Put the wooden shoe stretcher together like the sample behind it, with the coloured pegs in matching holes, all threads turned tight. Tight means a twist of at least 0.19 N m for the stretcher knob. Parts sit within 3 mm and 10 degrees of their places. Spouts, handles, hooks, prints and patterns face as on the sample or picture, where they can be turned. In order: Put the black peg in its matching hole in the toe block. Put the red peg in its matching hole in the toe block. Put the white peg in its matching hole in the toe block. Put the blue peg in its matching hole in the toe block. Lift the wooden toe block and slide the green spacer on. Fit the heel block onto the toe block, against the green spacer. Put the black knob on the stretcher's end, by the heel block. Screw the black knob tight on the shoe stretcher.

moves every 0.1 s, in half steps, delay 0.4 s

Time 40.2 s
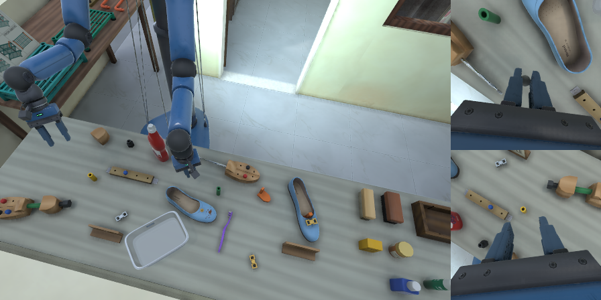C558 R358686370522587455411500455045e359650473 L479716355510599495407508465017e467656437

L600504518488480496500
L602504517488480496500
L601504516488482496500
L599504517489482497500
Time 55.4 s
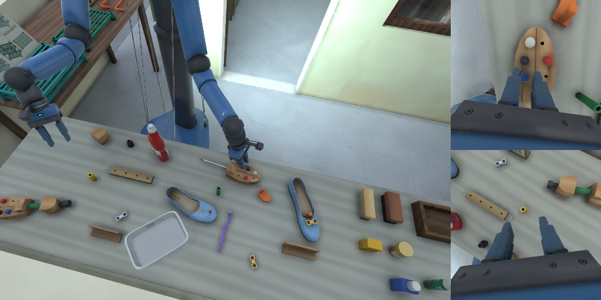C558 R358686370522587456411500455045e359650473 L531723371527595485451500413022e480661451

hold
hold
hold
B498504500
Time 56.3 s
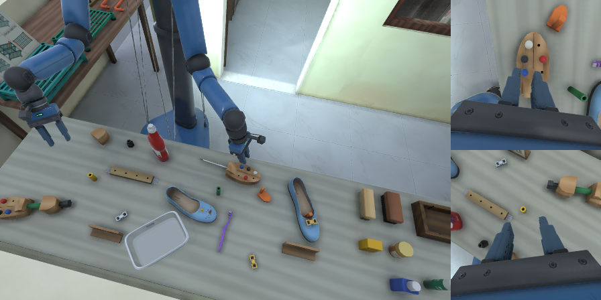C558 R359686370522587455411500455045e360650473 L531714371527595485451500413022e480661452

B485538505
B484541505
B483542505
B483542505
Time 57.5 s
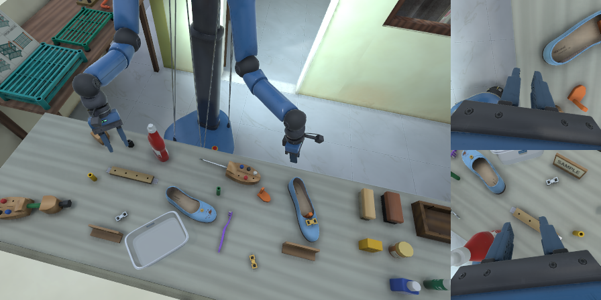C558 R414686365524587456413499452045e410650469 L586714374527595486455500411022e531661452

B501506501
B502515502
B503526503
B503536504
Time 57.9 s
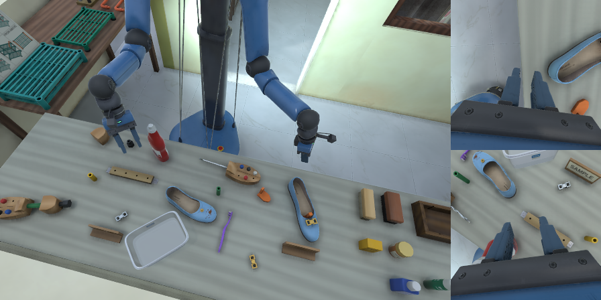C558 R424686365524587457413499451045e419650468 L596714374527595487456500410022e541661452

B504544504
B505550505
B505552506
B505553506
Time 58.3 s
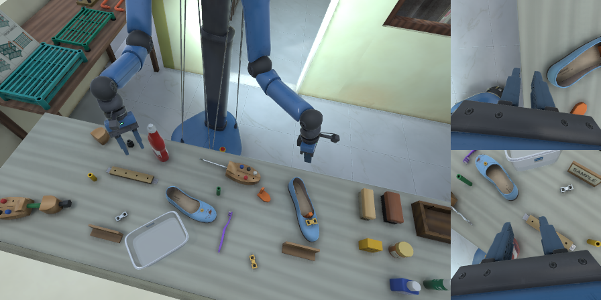C558 R428686362525586456413500450045e425650465 L600713373528595487456500410022e546661450

B505552505
B505549505
B504544505
B504538504
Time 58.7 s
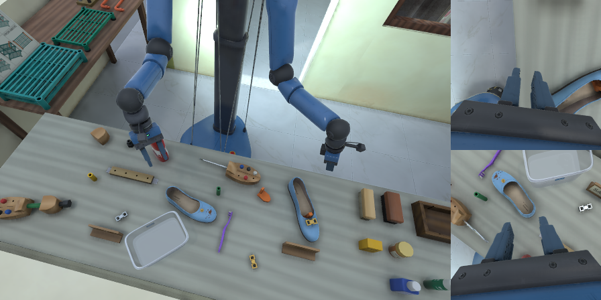C558 R452686351525587457414499449045e445650454 L624714364527595487458500409022e566661441

B503531503
B502521503
B501511502
hold
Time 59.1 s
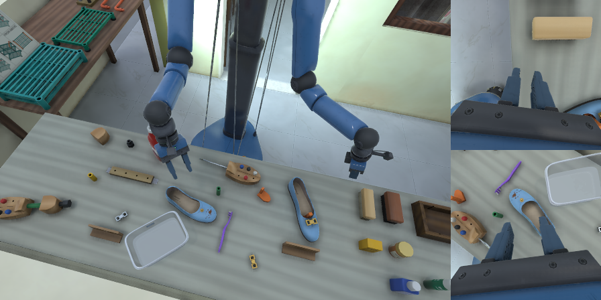C558 R474686340526587458415500448045e465650443 L645714356528595488459500409022e587661432

hold
hold
hold
hold
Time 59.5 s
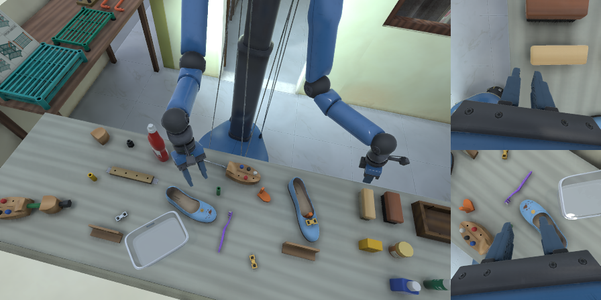C558 R485686335526587458415499447045e475650438 L657715352527595488460500408022e597661428

hold
R505506501500500500497 L482502502500500504540 B500500500
R506514506 L454500505502498508540
R508520509503500501500 L430498508505498511540
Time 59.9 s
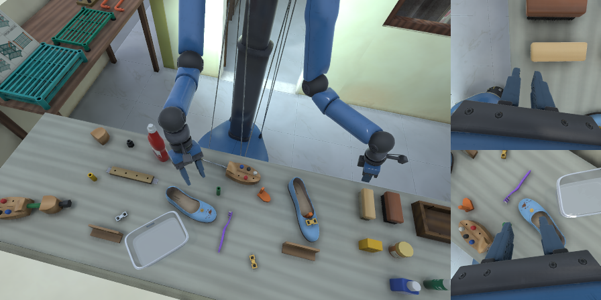C558 R483686336526587458415500447045e475650439 L654714353528595488460500408022e597661428

R511522510 L412498509505498516540
R515526509501500502500 L402498508504496518529
R520530509501502502500 L401498507505496520500
R524534509504502502500 L399498508505496523500
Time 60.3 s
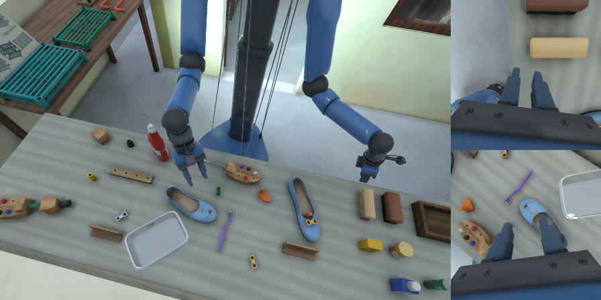C558 R485687336526587458415500447045e475651439 L651715353525596489460500408029e595662429

R523538511 L396496510505498523500
R522538513503500501500 L394498511505498520500
R520540514503500501500 L394498511505496520500
R522540513504500502500 L394500511506498522500
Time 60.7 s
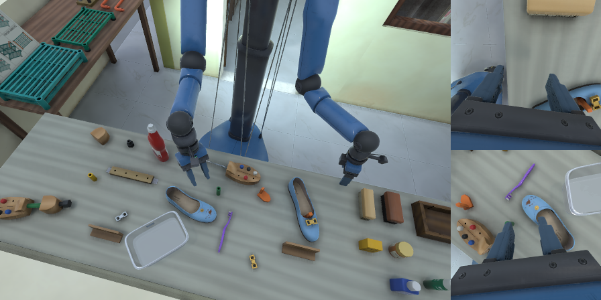C558 R488693338525588459415500448042e477652441 L630714355513599493463498407072e590663432

R524538513 L396502510506498522500
R524538513502502503500 L396506507505498520500
R522538513504502502500 L396510510505498520500
R521534511 L397512512507498519500
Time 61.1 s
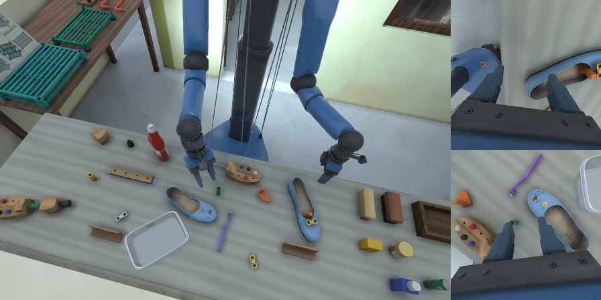C558 R493702340524589461415500448042e479653443 L607713357497600496466496406072e586664435

R518530510 L398514509507496519500
R515526509501500502500 L396514510507496519500
R512520509 L397514512506496517500
R510516505501502502500 L397510512508496516500
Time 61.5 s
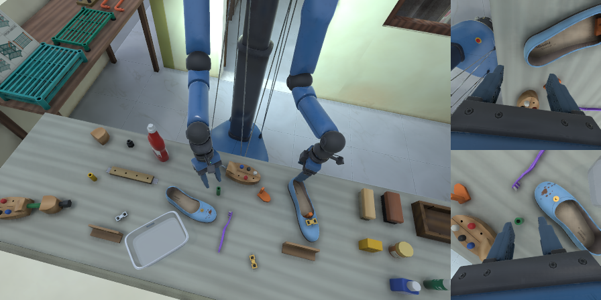C558 R498711343522591464414500448042e481654444 L584715359483598501467495406072e583665438

R509514506 L398506513509498518500
R505506501502500499500 L404502512509498518500
L415498510508496516500
R500498500 L431496507506498513500
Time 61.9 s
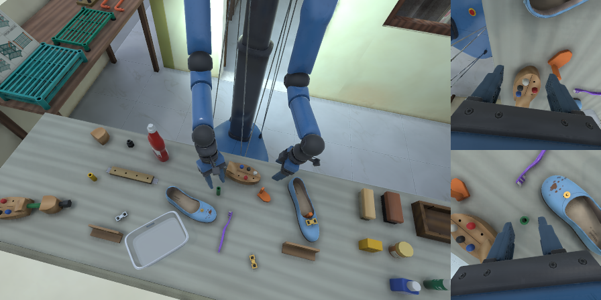C558 R502717345521591464414499449042e483654445 L561718362470595505471496404072e580665438

L452498506504498510500
L476498503503498505500
hold
L500500500
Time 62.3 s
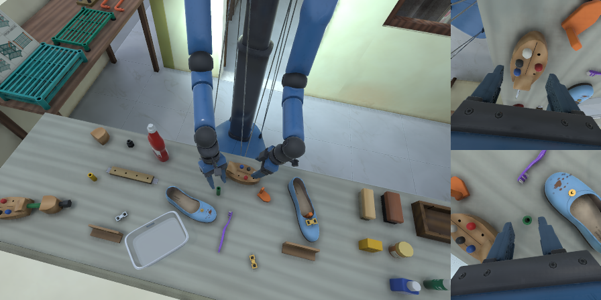C558 R503719345521591465414500449042e483654445 L540719364459590511473499404072e577665437

hold
hold
hold
R500510496 L484506505500502500500
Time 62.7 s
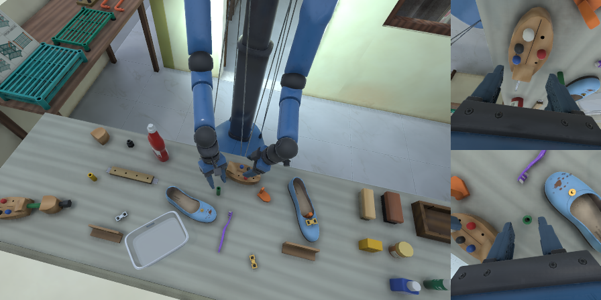C558 R503719346521591465414500449042e483654445 L533718365455588513474500404072e576665436

R502522492 L467514511498506501500
R504528491 L452522513498508501500
R504530491 L447528516500506500500
R501528495 L453530515500504500500
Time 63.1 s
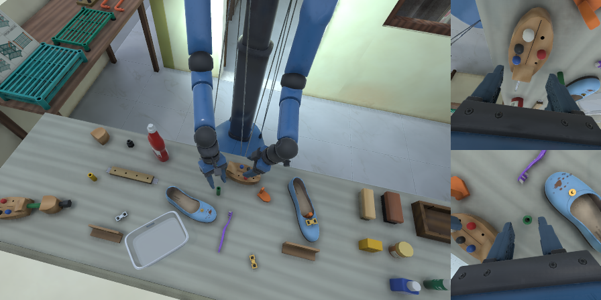C558 R503719345521591465414500449042e483654445 L533719365455588513474500404072e576665436

R501526497 L465530512500504500500
R500522500498500501500 L475530508
R500520500 L483528506
L491516505
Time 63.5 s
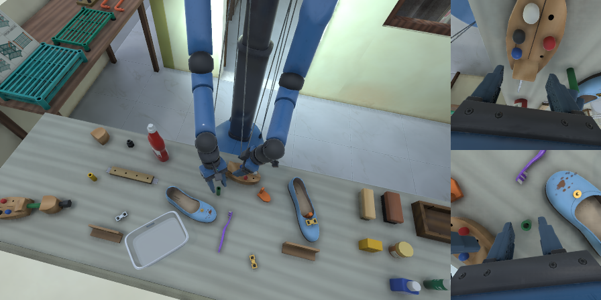C558 R504725343521591465414500449042e484652441 L522724368455588515469500405072e574664435

R500502500
hold
R501500502500500500460 L500498500500500500460
R501500502500500500460 L500500500500500500460
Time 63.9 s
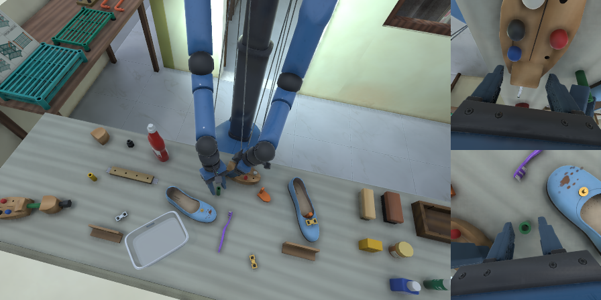C558 R504731343520591465414500449042e484650439 L517731370456588516467500405072e572664434

R500500500500500500460 L500500500500500500460
hold
R498498501500500500470 L500498500500500500460
L500498500500500500460
R500496500 L500496500498500501490
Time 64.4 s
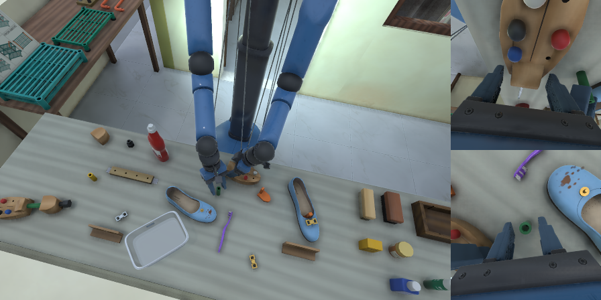C558 R504731343520591465414500449038e484650439 L517731370455588515467500405068e572664434

R498474501499500498500 L500478500498500501490
R494450506497500495500 L504456502501500502490
R484432519493500485500 L511438514504506510500
R472424531490500476500 L517426525504510518500
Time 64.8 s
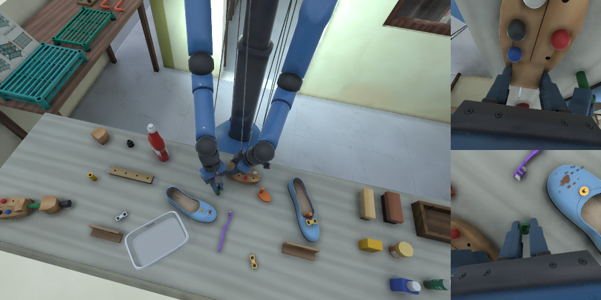C558 R503731343520591465414500449017e484650439 L517731370455588515468500405048e572664434

R465424535486498469500 L513422513503516524500
R465428535484498466500 L498426497502520527500
R465432531482500467500 L475434478502522527500
R465436526482500467500 L457444468502522527500
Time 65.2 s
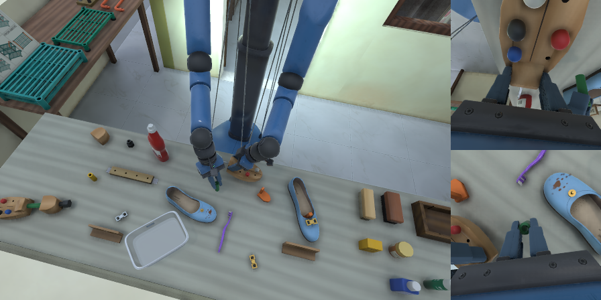C558 R501719346527588461414504449017e482655446 L519721372451585518465499406048e574664436

R465438531482500467500 L455460469503518520500
R467438539484500466500 L463472478501512513500
R469438549484500466500 L480484491
R469436561483500464500 L496492500
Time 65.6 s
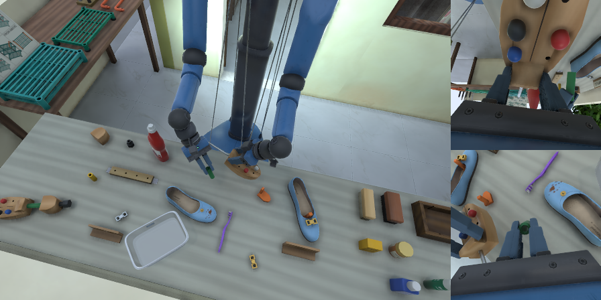C558 R493703353547573451417518447017e476661460 L516705370438573527452492412048e574664433

R473440575483500464500
R475444586485500464500
R474454591485500464500
R469468592484500466500
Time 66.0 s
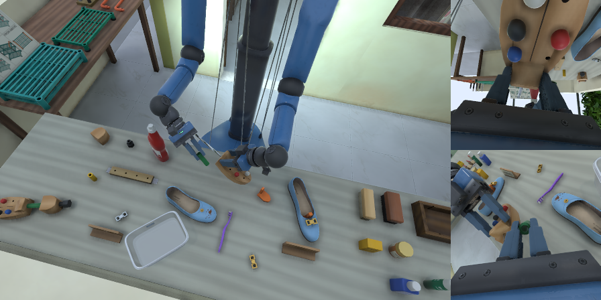C558 R486690362564552443424532444017e473664471 L510700366434567533447489416048e571661423

R459490582485506467500
R448510569484512470500
R446526550484516474500
R452534532485518479500
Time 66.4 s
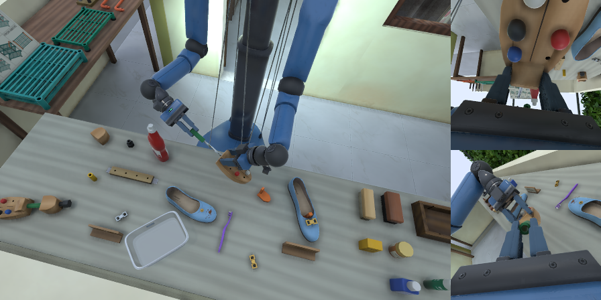C558 R480678382574527438433545440017e476666485 L510700366434568533447489416048e571661424

R479532508490512487500
R506524491496506493500
R513514490
hold
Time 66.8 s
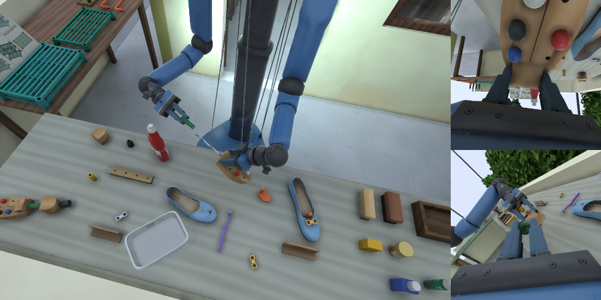C558 R469681395571503429438551440017e481666493 L510700366434568533447489416048e571661424

hold
hold
L500498500
hold
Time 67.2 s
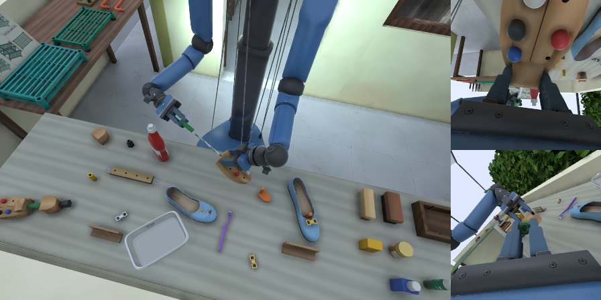C558 R469686394568498426438552441017e482666494 L510700366434568533447489416048e571661424

R500498500
hold
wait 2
R500500500
R503504498
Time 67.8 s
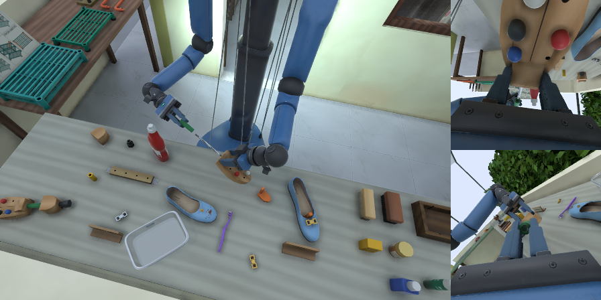C558 R468685394568498426438552441017e482666494 L510700366434568533447489416048e571661423

R507506496
R506506494
R506506494
R509504495
R509504495
R509504495
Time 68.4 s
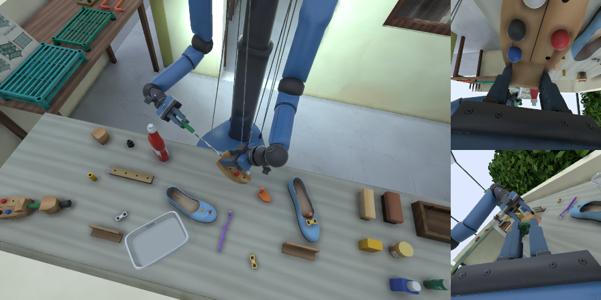C558 R469686394568498426438552441017e482666494 L510700366434568533447489416048e571661423

R509502495
R509502495
R507502496
hold
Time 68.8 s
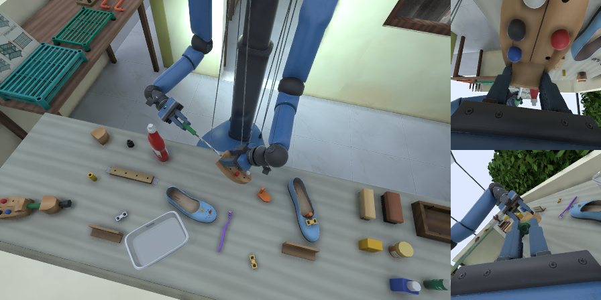C558 R471687392568498426438552441017e481666494 L510700366434568533447489416048e571661423

R503500501
hold
hold
R514504492
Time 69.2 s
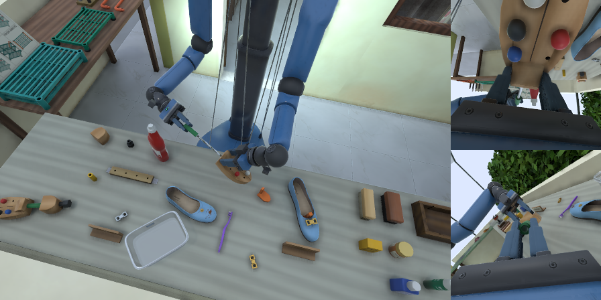C558 R473688391568498426438552441017e481666494 L510700366434568533447489416048e571661423

R528510481
R539516472
R546520467
R550520467
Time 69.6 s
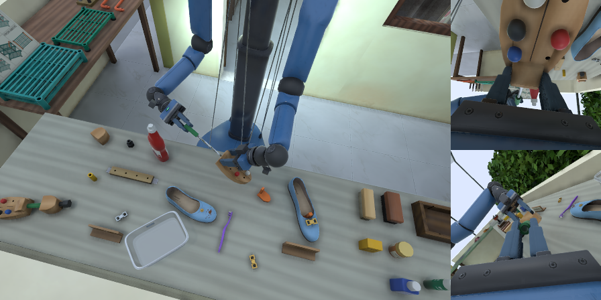C558 R473688391568498426438552441017e481666494 L510700366434568533447489416048e571661423

R550520467
R550520467
R548520468
R538516474
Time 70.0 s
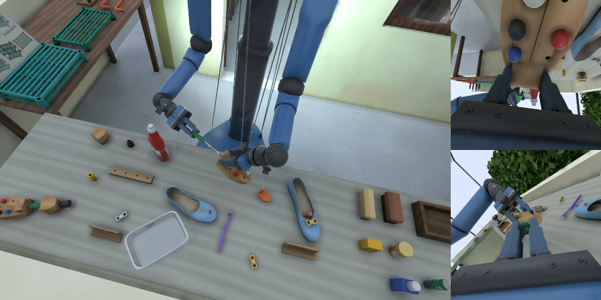C558 R481692385568498426438552441017e480667493 L510700366434568533447489416048e571661423

R526510482
R519506486
R517506490
R510504496
